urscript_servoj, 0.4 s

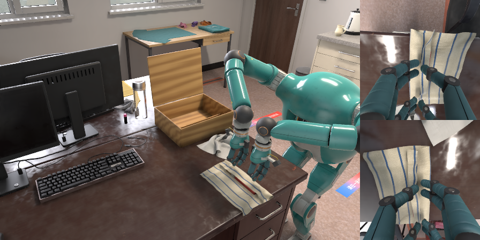R joints 149 41 -119 90 124 -63 -119, 534 -31 61, 0 -1 -100, -100 -2 0, 3, tips 0 -11 145, 12 10 146, -12 8 146. L joints 130 54 -91 96 -76 80 68, 535 83 64, 0 0 -100, 100 1 0, 2, tips 0 10 145, 12 -9 146, -12 -9 146. Torso joints 323. Base. Camera 1247 599 810, -48 -72 -51, -83 55 1
servoj([2.6001, 0.7103, -2.0732, 1.5632, 2.1626, -1.0934, -2.0719]) # right
rq_move(250) # right
set_thumb([0.000, -0.011, 0.145]) # right
set_index([0.012, 0.010, 0.146]) # right
set_middle([-0.012, 0.008, 0.146]) # right
servoj([2.2670, 0.9459, -1.5962, 1.6695, -1.3347, 1.3921, 1.1817]) # left
rq_move(251) # left
set_thumb([0.000, 0.010, 0.145]) # left
set_index([0.012, -0.009, 0.146]) # left
set_middle([-0.012, -0.009, 0.146]) # left
set_torso([0.323])
set_base([0.000, 0.000, 0.0000])

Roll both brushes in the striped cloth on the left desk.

servoj([2.5881, 0.7066, -2.0822, 1.5875, 2.1312, -1.0586, -2.0430]) # right
rq_move(246) # right
set_middle([-0.012, 0.010, 0.146]) # right
servoj([2.2467, 0.9451, -1.6062, 1.6907, -1.3682, 1.3625, 1.2017]) # left
rq_move(247) # left
set_thumb([0.000, 0.011, 0.145]) # left
set_middle([-0.012, -0.010, 0.146]) # left
